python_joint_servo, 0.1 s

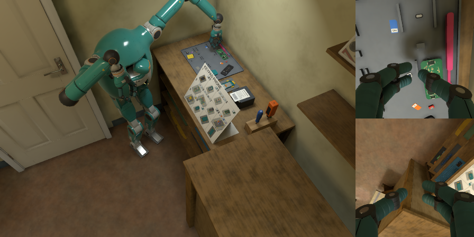R joints 102 79 -41 111 109 -113 -42, 391 -256 1236, 26 2 -97, -23 97 -4, 22, tips 0 -20 145, 12 19 146, -12 19 147. L joints 5 122 -51 87 -40 47 19, 225 686 894, -1 1 -100, 55 84 0, 9, tips 0 14 145, 12 -12 146, -12 -12 146. Torso joints 474. Base. Camera 1195 -707 2275, -42 40 -82, 73 69 -3
right.servo_j([1.789, 1.386, -0.715, 1.936, 1.909, -1.976, -0.729])
right.gripper.move(0.022)
right.move_thumb(0.000, -0.020, 0.145)
right.move_index(0.012, 0.019, 0.146)
right.move_middle(-0.012, 0.019, 0.147)
left.servo_j([0.090, 2.130, -0.897, 1.516, -0.690, 0.812, 0.339])
left.gripper.move(0.009)
left.move_thumb(0.000, 0.014, 0.145)
left.move_index(0.012, -0.012, 0.146)
left.move_middle(-0.012, -0.012, 0.146)
torso.move(0.474)
base.move(0.000, 0.000, 0.000)

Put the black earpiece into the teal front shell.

right.move_thumb(0.000, -0.020, 0.146)
left.servo_j([0.063, 2.145, -0.988, 1.468, -0.548, 0.790, 0.493])
left.gripper.move(0.008)
left.move_thumb(0.000, 0.013, 0.145)
